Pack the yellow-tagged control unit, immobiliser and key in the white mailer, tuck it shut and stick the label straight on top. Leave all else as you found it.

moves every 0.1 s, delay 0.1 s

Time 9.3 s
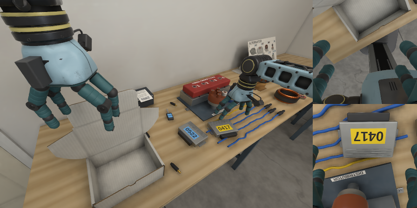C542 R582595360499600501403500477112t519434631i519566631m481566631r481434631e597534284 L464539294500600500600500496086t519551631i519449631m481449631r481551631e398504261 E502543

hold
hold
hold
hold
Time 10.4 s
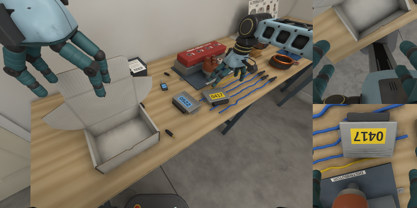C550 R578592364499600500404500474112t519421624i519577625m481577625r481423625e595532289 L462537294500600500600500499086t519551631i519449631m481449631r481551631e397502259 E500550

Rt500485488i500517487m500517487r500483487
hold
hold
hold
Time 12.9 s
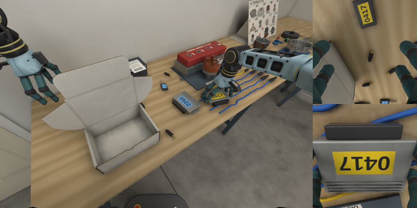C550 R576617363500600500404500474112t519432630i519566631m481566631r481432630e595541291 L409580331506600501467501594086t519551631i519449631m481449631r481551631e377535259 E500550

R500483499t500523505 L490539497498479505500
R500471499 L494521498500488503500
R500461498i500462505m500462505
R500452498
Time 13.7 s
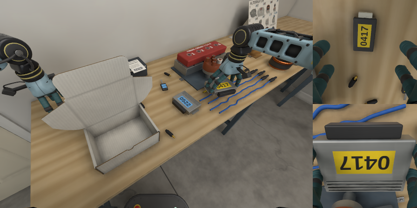C550 R576595363500600500404500474112t519433630i519565631m481565631r481433630e596532288 L405594330500600500444500583086t519551631i519449631m481449631r481551631e376538258 E500550

hold
hold
hold
R500498499
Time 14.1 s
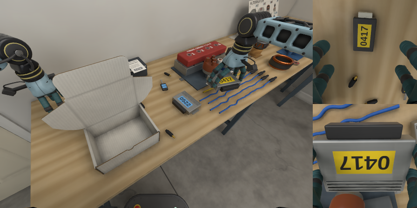C550 R576591362500600500404500474112t519433630i519565631m481565631r481433630e596531288 L405594330500600500445500583086t519551631i519449631m481449631r481551631e376538258 E500550

hold
R494498495501499500500 L500506499t500496500i500505500m500505500r500495500
R482498489 L500518498500502500500
R467497481500497500500 L500531498500504500500t500496500i500505500m500505500r500495500
R451497473500496500500e499490497 L499539498500505500500t500496500i500505500m500505500r500495500e500513503
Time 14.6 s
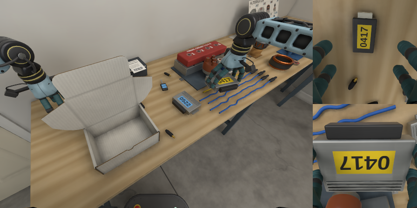C550 R571591360501600500404501472112t519433630i519565631m481565631r481433630e596530287 L405599330500600500446500584078t519547631i519453631m481453631r481547631e376539259 E500550

R440496467500495500500e495487498 L499541498500504500500t500496500i500505500m500505500r500495500
R433497463500495501500e491487501 L499539498t500496500i500505500m500505500r500495500
R431496462500495501500e486488504 L500534498t500496500i500505500m500505500r500495500
R430497461499495501500e482489507 L500530498t500496500i500505500m500505500r500495500
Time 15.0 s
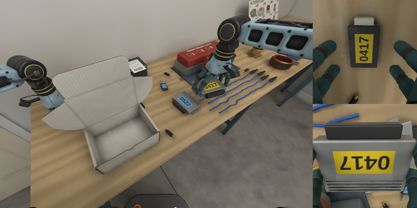C550 R551590349501600501406501467112t519433630i519565631m481565631r481433630e595525287 L405612330500600499449500586068t519543631i519458631m481458631r481542631e376543260 E500550

R430497461499494501500e477489509 L501523499t500495500i500505500m500505500r500495500
R429497460499494501500e472489511 L500514499t500495500i500505500m500505500r500495500e501507503
R429497460500494501500e467489512 Lt500495500i500505500m500505500r500495500
R429496460500495500500e463490512 Lt500495500i500505500m500505500r500495500
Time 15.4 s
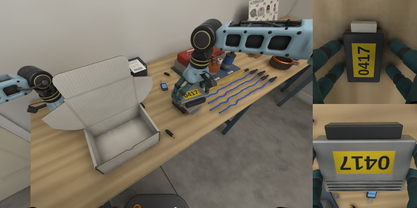C550 R527590337501600500408501461112t519433630i519565631m481565631r481433630e586521290 L405618330500600500449500586057t519537631i519464631m481464631r481536631e376545261 E500550

R430497460500495501500e458491512 L501500499t500495500i500505500m500505500r500495500
R430497461499495501500e454493512 L501500499t500495500i500505500m500505500r500495500
R430497461499494501500e450494510 Lt500495500i500505500m500505500r500495500
R429497461499494501500e447496508 L501500499t500495500i500505500m500505500r500495500
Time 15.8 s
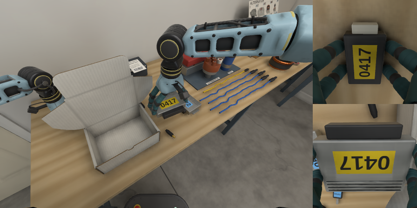C550 R504589325501600500410501456112t519433630i519565631m481565631r481433630e572518294 L405618330500600500449500586046t519531631i519469631m481469631r481531631e376545261 E500550

R429497461500494501500e444498505 Lt500496499i500505499m500505499r500495499
R429497460500495501500e441500502 Lt500488497i500518496m500518496r500482496
R433500462500495501500e442502499 L501495499t500481494i500530490m500530490r500471490
R439504466500495501500e446506497 L501486499t500478493i500534488m500533488r500467488
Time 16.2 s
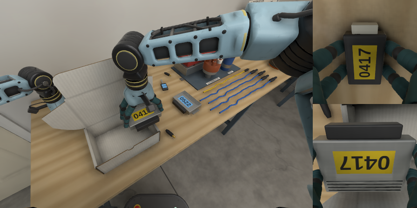C550 R484589314501600500413501451112t519433630i519565631m481565631r481433630e558517295 L405618330500600500449500586043t519529631i519470631m481470631r481529631e376545261 E500550

R453515473e456511498 L501475499i500533487
R469529481500497502500e468516501 L501466499m500533487
R484541489e479519504 L501459499t500480494
R494547495e486521506 L502451499
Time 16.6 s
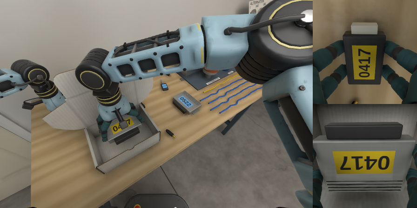C550 R469595306501600500415501447112t519433630i519565631m481565631r481433630e543520295 L405611330500600500449500586042t519528630i519471631m481471631r481528631e377544260 E500550

R499545498500500501500e489521506 L502450499
R501538499e492518505 L501454499
R501530499e493514503 L500467498
R501524499 L501481499
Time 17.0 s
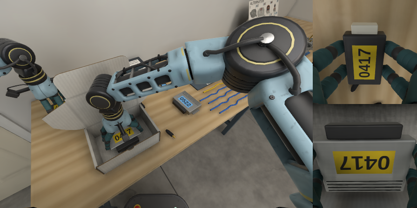C550 R468611305500600500415500447112t519433630i519565631m481565631r481433630e538528296 L405594330500600500449500586042t519528630i519471631m481471631r481529631e376541259 E500550

R501517499 L501492499
R501510499 L501497499
hold
hold
